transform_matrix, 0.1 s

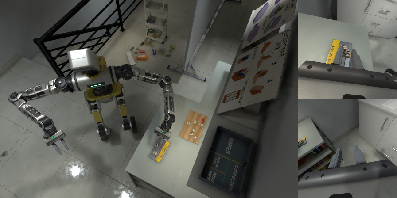R 467 -271 233, 76 31 -57, 38 -93 0, 36. L 525 321 86, 58 -57 -58, -70 -71 0, 25. Base. Camera 961 202 1439, -51 9 -85, 23 97 -3
right matrix: 0.532 0.375 0.759 0.467 0.213 -0.927 0.309 -0.271 0.819 -0.002 -0.573 0.233; gripper: 0.036
left matrix: 0.417 -0.704 0.575 0.525 -0.410 -0.710 -0.572 0.321 0.811 0.003 -0.585 0.086; gripper: 0.025
base: 0.000 0.000 0.000

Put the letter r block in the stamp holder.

right matrix: 0.532 0.375 0.759 0.468 0.213 -0.927 0.309 -0.271 0.819 -0.003 -0.574 0.233
left matrix: 0.417 -0.704 0.574 0.540 -0.410 -0.710 -0.573 0.314 0.811 0.004 -0.585 0.075; gripper: 0.000
